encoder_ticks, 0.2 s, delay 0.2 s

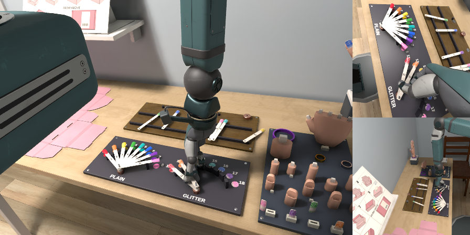R joints 23 72 111 0 -53, 331 -133 826, -57 -29 -77, 65 42 -63, 0, tips 45 47 118, 21 46 120, 5 40 63. Torso joints 863. Base. Camera -45 -256 1273, 76 33 -56, 34 -93 -9
2307,2870,3316,2052,1440,0,45,47,118,21,46,120,5,40,63,863,0,0,2048

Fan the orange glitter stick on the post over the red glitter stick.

2307,2870,3315,2052,1441,0,45,49,117,21,46,120,5,40,63,863,0,0,2048
